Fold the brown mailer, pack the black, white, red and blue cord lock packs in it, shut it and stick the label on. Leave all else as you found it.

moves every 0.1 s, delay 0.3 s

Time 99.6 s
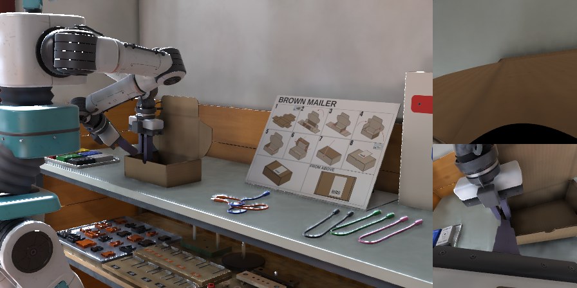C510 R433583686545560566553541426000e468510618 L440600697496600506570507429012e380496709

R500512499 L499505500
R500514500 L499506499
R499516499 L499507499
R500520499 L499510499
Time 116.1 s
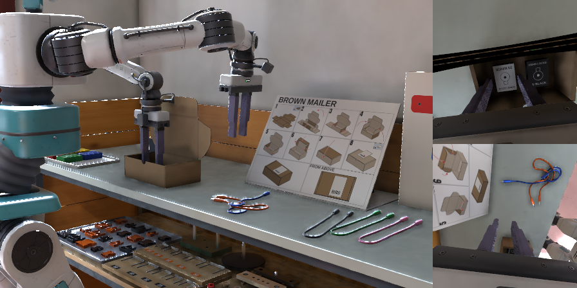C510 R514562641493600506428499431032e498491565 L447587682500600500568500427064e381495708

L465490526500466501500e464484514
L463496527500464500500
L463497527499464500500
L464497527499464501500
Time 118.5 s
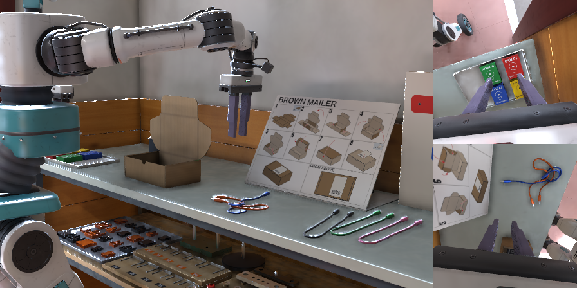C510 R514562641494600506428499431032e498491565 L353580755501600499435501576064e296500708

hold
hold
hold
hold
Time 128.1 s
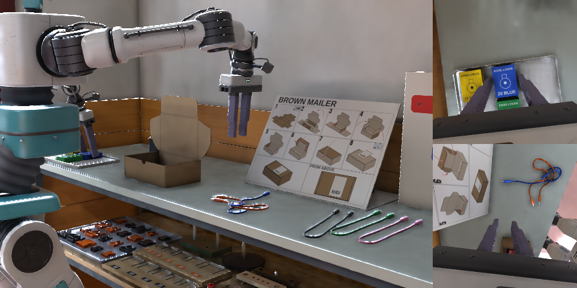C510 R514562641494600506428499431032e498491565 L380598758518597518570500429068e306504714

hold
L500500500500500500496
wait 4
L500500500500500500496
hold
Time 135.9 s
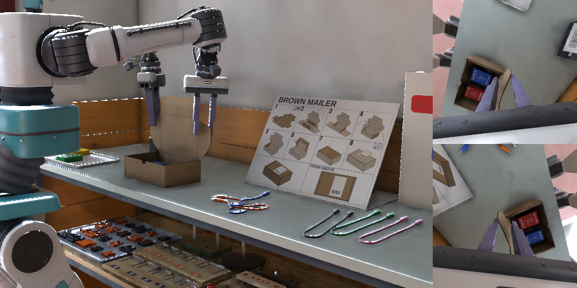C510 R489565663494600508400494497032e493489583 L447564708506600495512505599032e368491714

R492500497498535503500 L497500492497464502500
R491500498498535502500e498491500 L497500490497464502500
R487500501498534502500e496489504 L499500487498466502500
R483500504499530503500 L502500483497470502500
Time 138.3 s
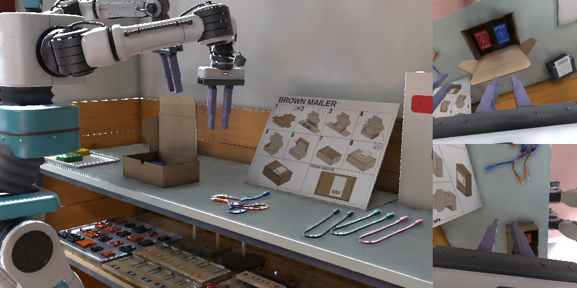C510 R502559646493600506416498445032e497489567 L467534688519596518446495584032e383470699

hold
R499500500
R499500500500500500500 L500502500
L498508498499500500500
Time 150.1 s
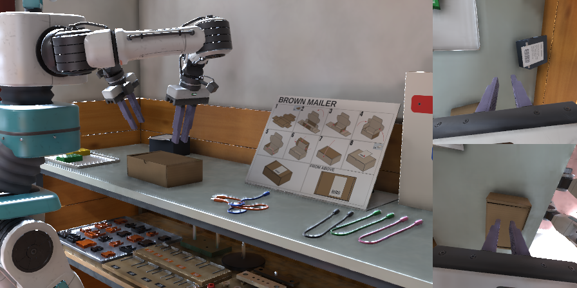C510 R475567662480595525425501433015e498495570 L432566740534584542548446569032e337490720

L512525523503499499500e518512500
L507517512
L502506504
hold
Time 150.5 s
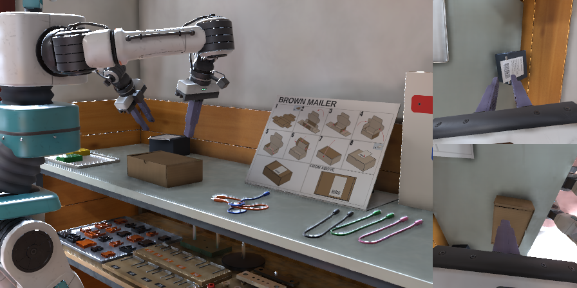C510 R478565662479594527425502434000e498495569 L439572756535575556540434564032e346495720

hold
hold
hold
L499501499
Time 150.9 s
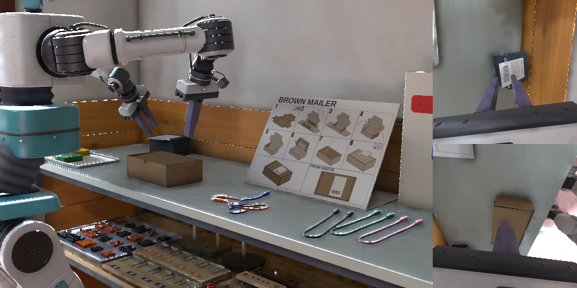C510 R478565662479594527425502434000e498495569 L440575758535574557539433563032e346496720

hold
hold
L500500500
hold
hold
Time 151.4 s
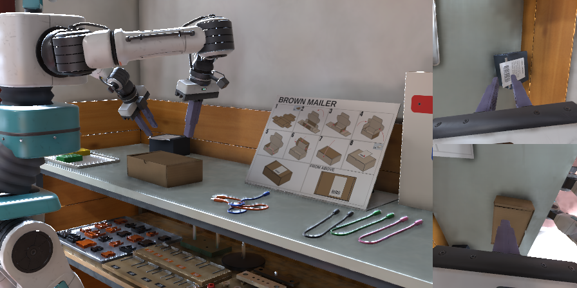C510 R478565662479594527425502434000e498495569 L439575758535574557539433563032e346496720

L504509507500501500500
L508518513500502500500
L509519514500502500500
L508515512
R500500500 L506508508
L504501506
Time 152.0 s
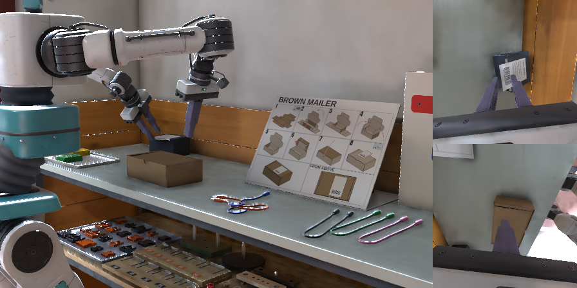C510 R478565662479594527425502434000e498495569 L442581762536575556541433562032e349500720

L502495504
L501491502
L502489502500500500497
L502490503
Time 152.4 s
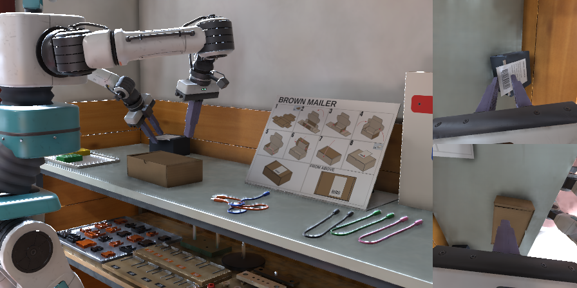C510 R478565662479594527425502434000e498495569 L444582765536575556541433562032e352501720

L502493502
L501498501500500499497
hold
hold
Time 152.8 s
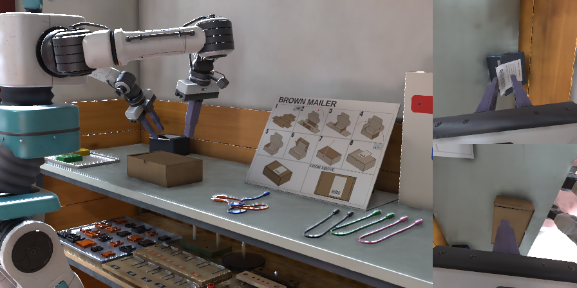C510 R478565662479594527425502434000e498495569 L445578766536575556541433562030e351499720

hold
hold
L500500500500500501471
hold
L500500500
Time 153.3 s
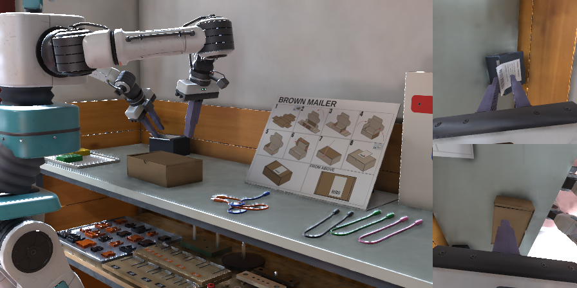C510 R478565662479594527425502434000e498495569 L445578766537574556540433562029e351499720

L501499501501500499500
L501495501500500500500
L501487501499500501500
L501478501e498485499
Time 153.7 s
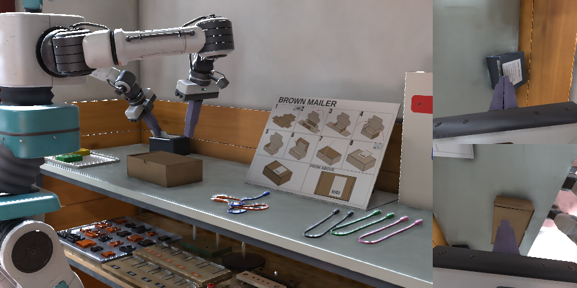C510 R478565662479594527425503434000e498495569 L445578766536575556541434562000e351499720

L500471500499500500500
L500464500
L501458498501500499500
L502462485502502499500
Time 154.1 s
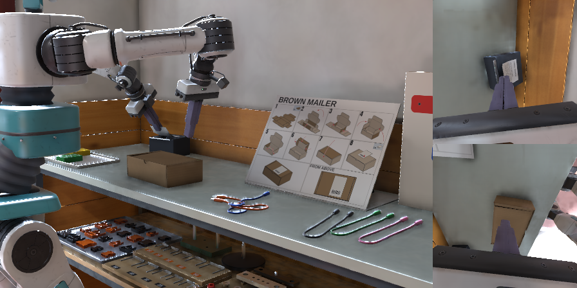C510 R478565662479594527425502434000e498495569 L445573766536575555542434563000e351496720

L504474466501503500500
L505486452500504500500
L505496445500505500500e502492498
L504502443500505500500e507492497
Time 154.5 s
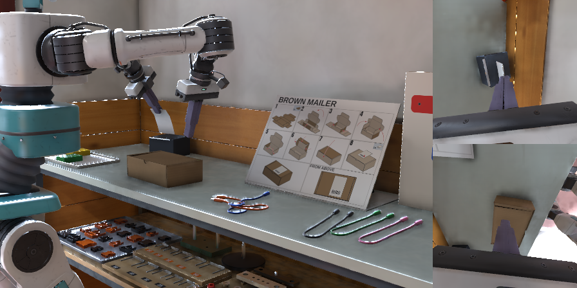C510 R478565662479594527425502434000e498495569 L445555761538574555542433561000e347487719

L505504442500505500500e511493497
L505503442500506500500
L505502442500506500500
L505503442499505501500
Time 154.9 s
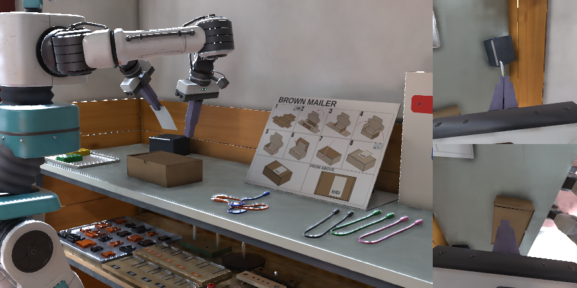C510 R478565662479594527425502434000e498495569 L448553736542574553546433558000e349484718

L505503442499505501500
L505503442500506500500e530494489
L506503443500506500500e534494486
L509504446499504500500e537498484
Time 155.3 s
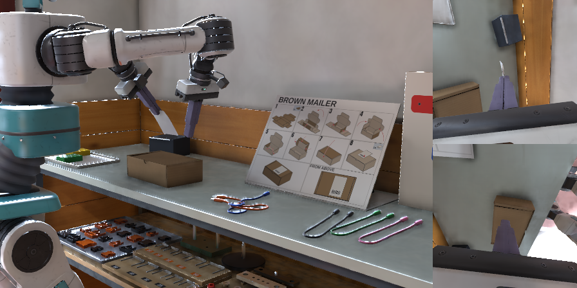C510 R478565662479594527425502434000e498495569 L450554710546574549551433554000e359482715

L515507452499503500500e540501480
L520508459
L523509465500501500500
L519507475
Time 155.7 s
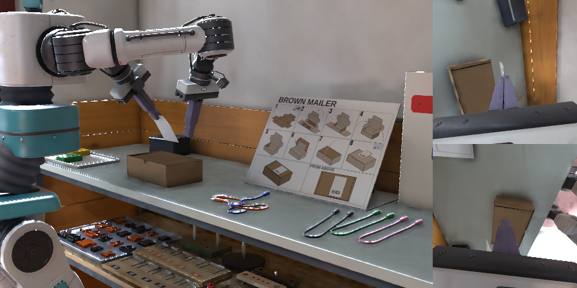C510 R478565662479594527425503434000e498495569 L452555688549574546555433550000e371481710

L509504489
L502501498
hold
hold
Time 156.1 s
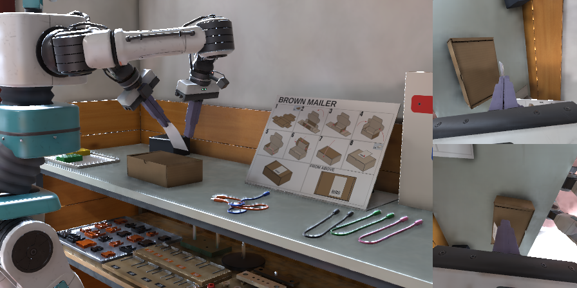C510 R478565662479594527425502434000e498495569 L461559673550574545556433549000e387483701

hold
hold
L500499501
hold
hold
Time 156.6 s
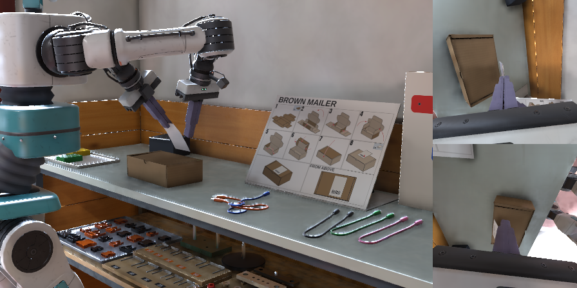C510 R478565662479594527425502434000e498495569 L462559672550574545555433549000e388484701

hold
R507510506500501500500 L496512498
R512519513 L492524495
R504520518500501500500 L489527491
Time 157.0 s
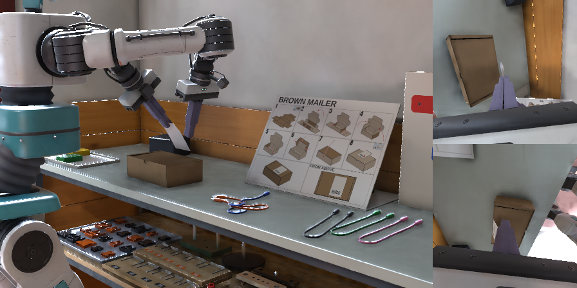C510 R478565662479594527425502434000e498495569 L462559673550574545555433549000e387483701

R492516521 L487524489
R484513522 L488524490
R482512522 L491526492
R481512521 L494524495
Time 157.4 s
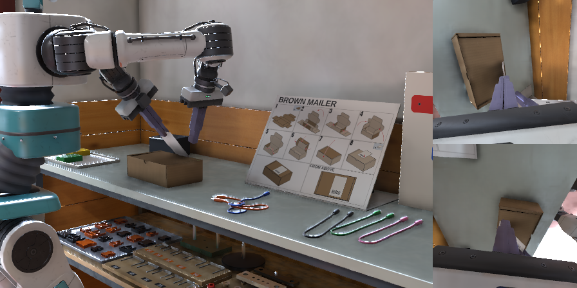C510 R480572668479594527424502435000e497499577 L458568670550574545556433549000e390490700

R482512520e492504520 L496519497499501501500
R485513517e492504519 L498511498
R489514513e494506514 L499504499500500500500
R494514507e496507508
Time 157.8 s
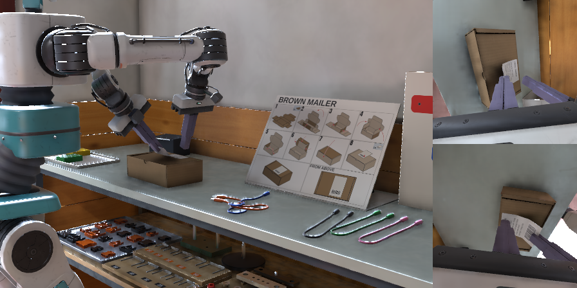C510 R473577676480594527424502435000e494501584 L455578667550574545555433549000e393495699

R498512503 L500500500
R500507500
hold
hold
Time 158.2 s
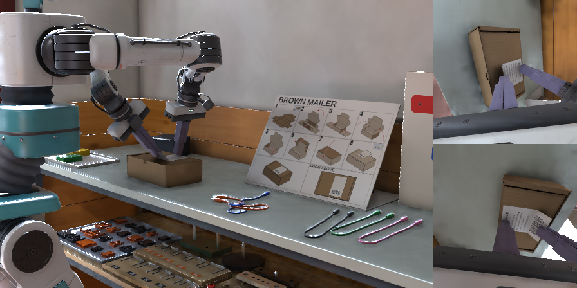C510 R468583682480594527424502435000e491503591 L454581666550574544556433549000e393497698

hold
L500500500500500500512
hold
hold
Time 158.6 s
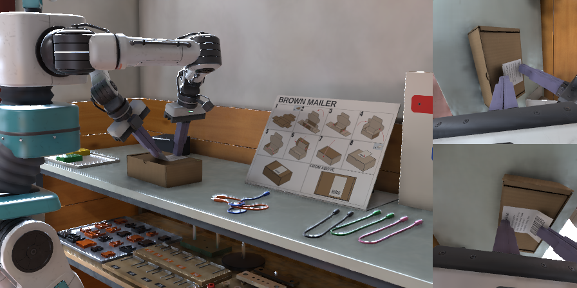C510 R468584682480594528424503435000e491504591 L454581666550574544556433549000e393497698

hold
L499499499
L495496495499500500500
L490494491497501500500
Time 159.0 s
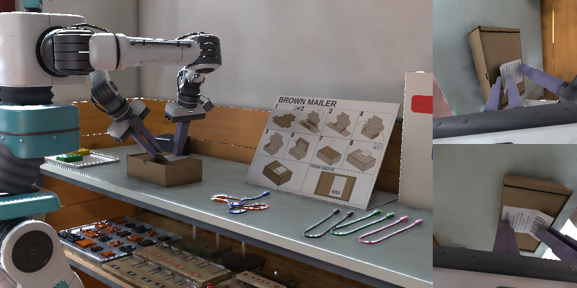C510 R468584682480594528424503435000e491504591 L454581666550574544556433549012e393497698

L486500484490506500500
L484509478482511500500e471501525
L485517479482511500500
L490522485487509500500
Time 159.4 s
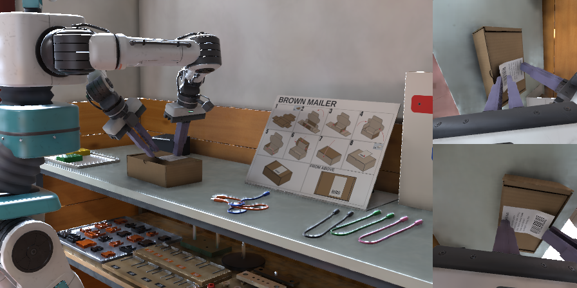C510 R468584682480594528424503435000e491504591 L451579663551576540557435550012e393496699

L498522495493505500500
L504518503
R501506500 L504510504
R500506499500501500500
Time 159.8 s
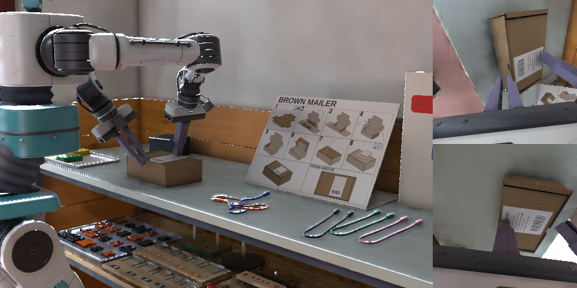C510 R468584682480594528424503435000e491504591 L445588655556582514565447555012e381502709

R493507493
R484507485
R476508478
R473508477
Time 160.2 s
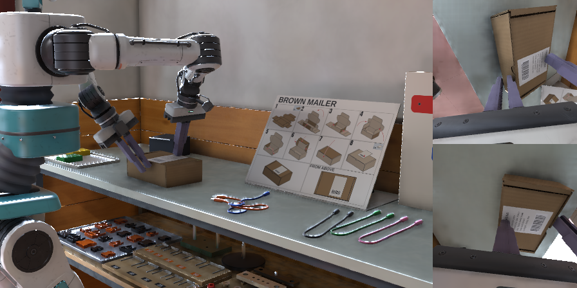C510 R467584682481594529423504436000e492503590 L446590656555582513565447555012e381503709

R474508478
R474508477
R475508477498500502500
R477506479
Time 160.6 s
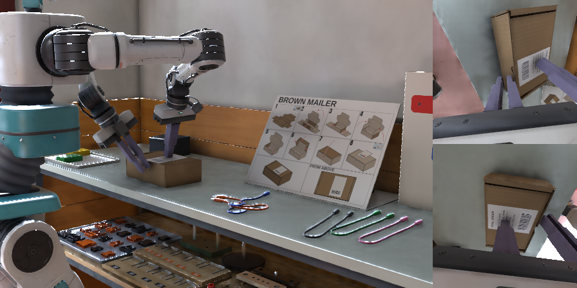C510 R458584674481594530423505436000e494501586 L446591656555582513565448555012e381503709

R487495483e502491493
R499485490e501489495
R505485497
hold
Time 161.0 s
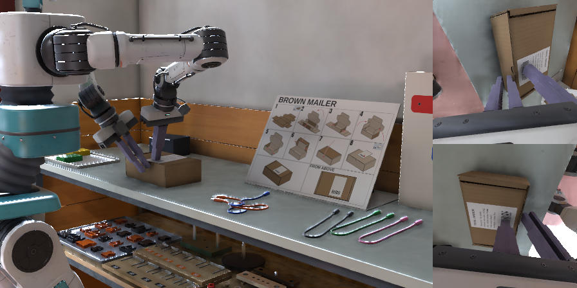C510 R451584666481594529423504436000e495499582 L446591656555582513565447555012e380504709

R499499500
hold
R500500500
hold
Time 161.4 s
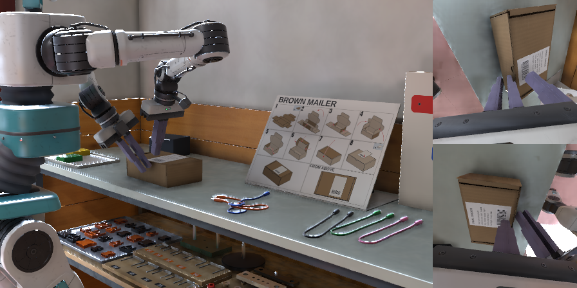C510 R452580666480594528423503436000e495497581 L446590656555582514565447555012e381503709

L500501499
hold
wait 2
R508494492499498499540 L489491504499501502540
R515487484498496498540 L477482510498501505540
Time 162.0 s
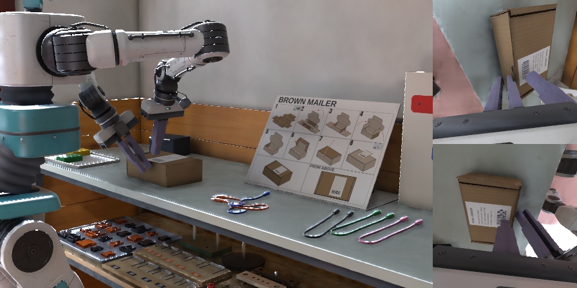C510 R452580666480594528423503436000e495497581 L446591656555582514565447555012e381504709

R517484481497495497540 L473479521498501507540e466468516
R517485481497495497540 L474480530498502508540e458464515
R517485481497496497540 L475480535497503509540
R517486481497496497526 L475480537497503510525
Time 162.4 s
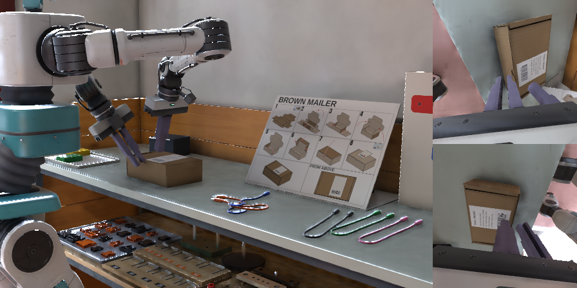C510 R457575660481595525427503432012e497494575 L439584661550586511569452555013e372495713

R517486481497495497500 L475481538497502510500
R517485481497495498500 L476481538497502510500
R517485482497495498500 L476481539497503510500
R516487483497496497500 L477482535498503509500
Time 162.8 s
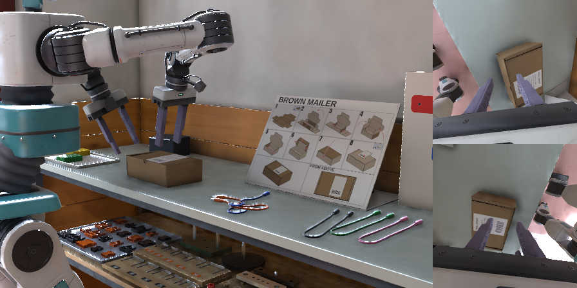C510 R465569651484597520432504427060e498491568 L427575677538592505576465554060e349482718

R510492489 L485489521499502506500
hold
hold
L500501500
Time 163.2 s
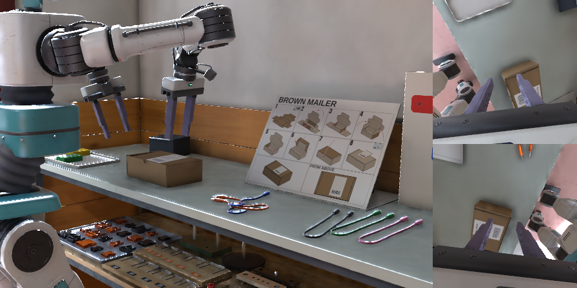C510 R471563645486598516436503423060e498489561 L418568691528596500582476552060e333480718

hold
hold
hold
hold
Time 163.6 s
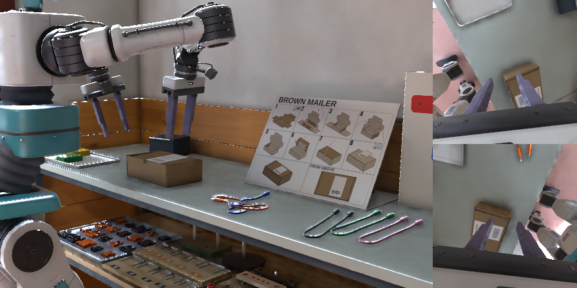C510 R471563644486598515436503423060e498489562 L418568691527596501582477552060e334480718

hold
hold
hold
hold
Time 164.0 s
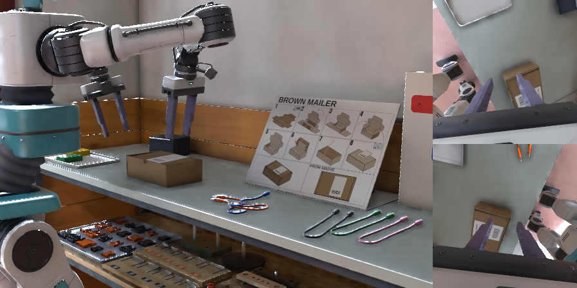C510 R471563644486598515436503423060e498489562 L418568691527596501582477552060e334480718

hold
hold
hold
hold
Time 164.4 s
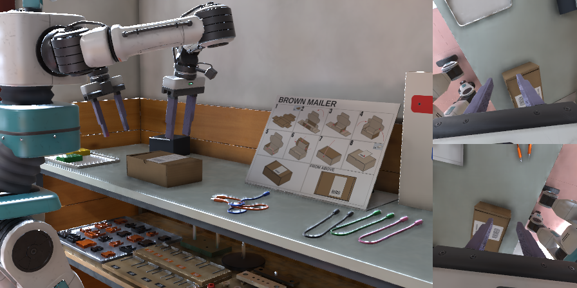C510 R471563644486598515436503423060e498489562 L418568691527596501582477552060e334480718

done
